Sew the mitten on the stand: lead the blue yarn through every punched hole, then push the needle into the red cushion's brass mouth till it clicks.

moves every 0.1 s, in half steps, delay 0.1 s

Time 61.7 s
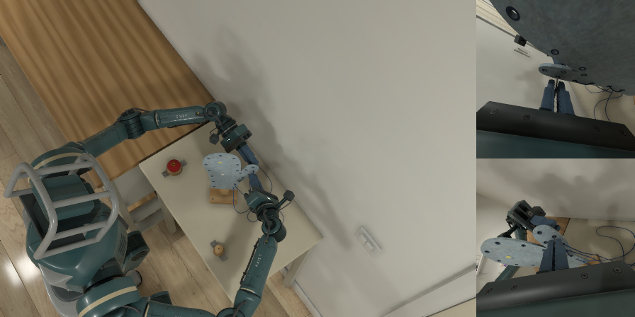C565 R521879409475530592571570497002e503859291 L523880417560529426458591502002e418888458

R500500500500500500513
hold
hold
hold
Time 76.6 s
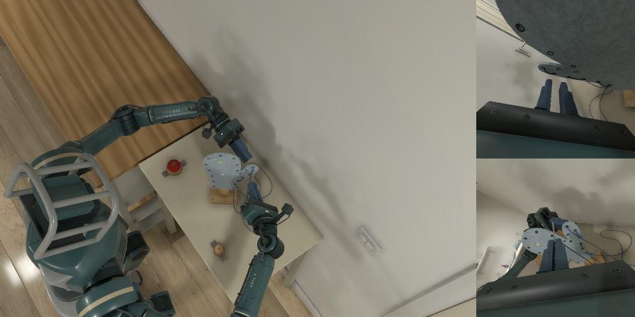C565 R518864394478526594574567499002e499853274 L517878420561529426458591502015e413888461

R481558504492496505500 L499500487
R488542507495496504500 L500500493
R493528510
R498516506499500502500
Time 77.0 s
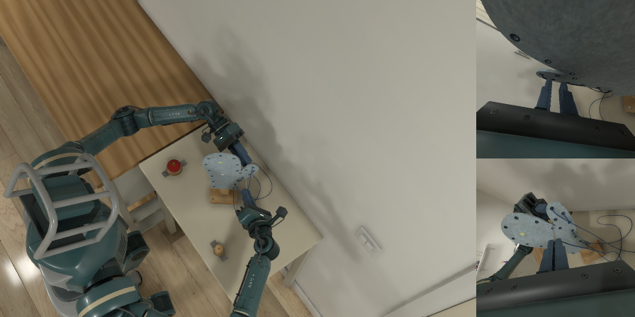C565 R514877394473530591571570497002e500857276 L517878417561529426458591502015e413889461

hold
hold
R500498500
hold
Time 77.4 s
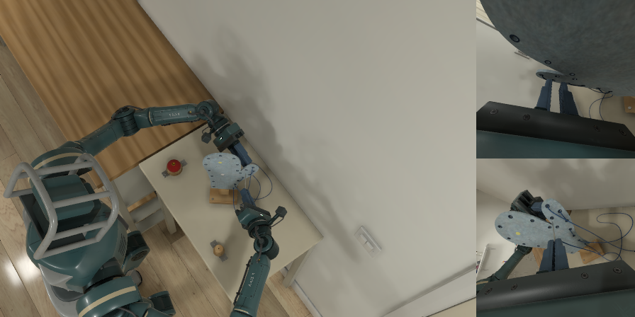C565 R514878395473531591571570497002e500857276 L517878417561529426458591502015e413889461

hold
hold
hold
hold
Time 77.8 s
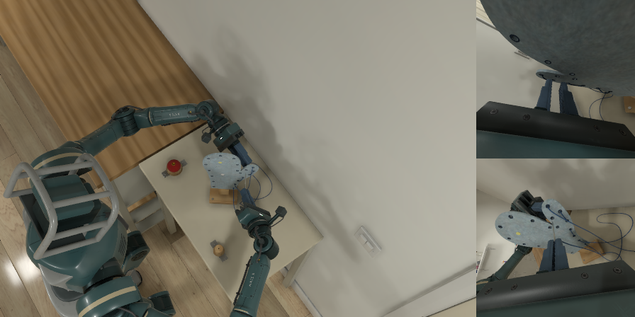C565 R514878395473531591571570497002e500857276 L517878417561529426458591502015e413889461

hold
hold
hold
hold
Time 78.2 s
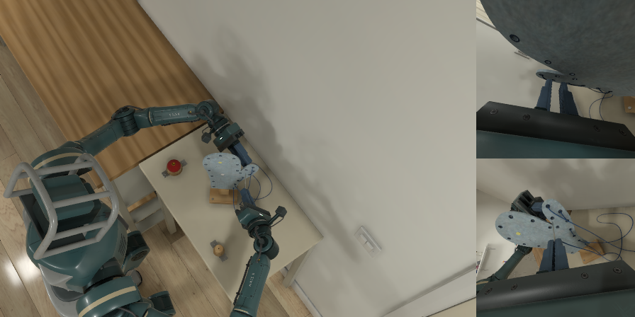C565 R514878395473531591571570497002e500857276 L517878417561529426458591502015e413889461

hold
hold
hold
hold
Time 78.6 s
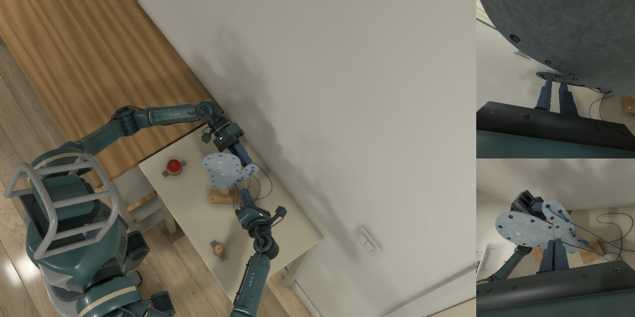C565 R514878395473531591571570497002e500857276 L517878417561529426458591502015e413889461

hold
hold
hold
R501500506
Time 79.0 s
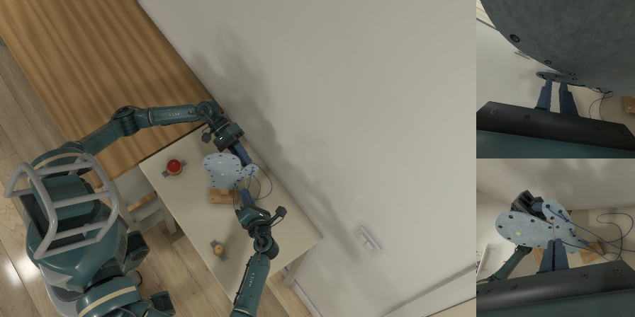C565 R514878395473531591571570497002e500857276 L517878417561529426458591502015e413889461

R502498511
R502498516
R502500518498502499500 L501500498
R501500527
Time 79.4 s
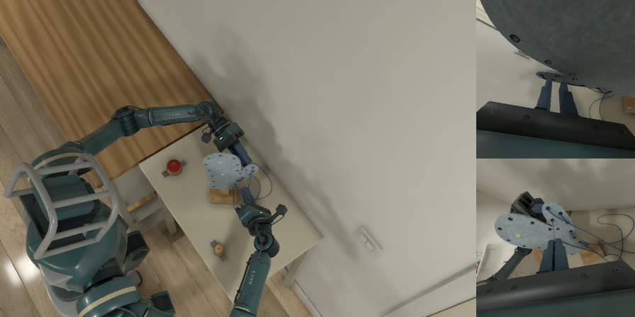C565 R514878397473531591571570497002e500857278 L517878417561529426458591502015e413889461

R501500534
R501500539e510494535
R503500540e505494537
R502500533e507498533
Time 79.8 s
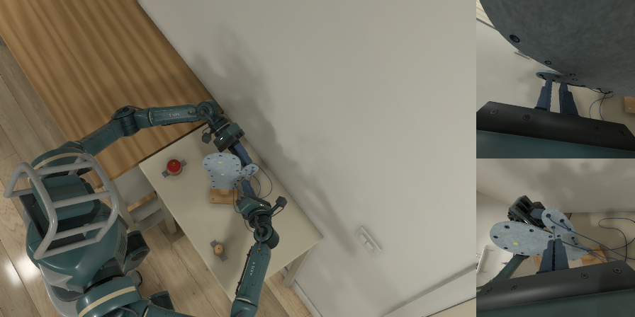C565 R515878405474531591571570496002e502856286 L517878417561529426458591502015e413889461

R501502524e505502525
R501498513e501498513
Re501500503
R500500500
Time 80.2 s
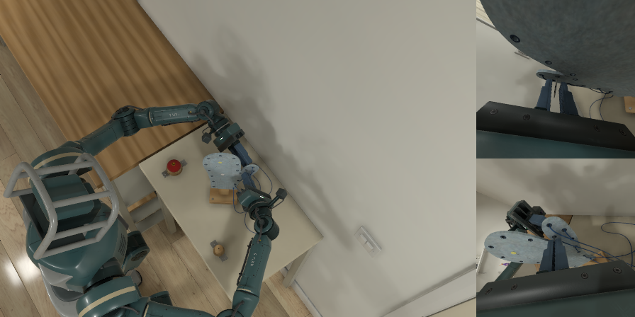C565 R515878409474531591571570496002e503856289 L517878417561529426458591502015e413889461

hold
hold
hold
hold
